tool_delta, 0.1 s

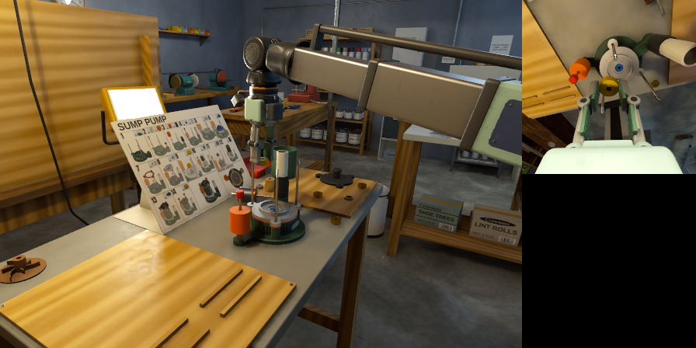R 6 217 774, -1 100 0, 71 1 70, 31. Base. Camera 406, 1 32 95, 100 -2 0

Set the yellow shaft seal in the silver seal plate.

R483524554499500499485
